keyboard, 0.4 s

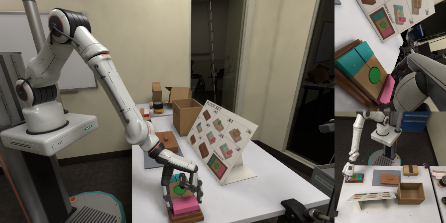R 44 492 440, 9 88 -47, 98 1 20, 57, tips 22 13 177, 21 118 178, 9 64 89, -14 60 80, -31 60 72. Camera 1295, -1 34 94, 100 4 0

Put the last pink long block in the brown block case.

> f8 x15
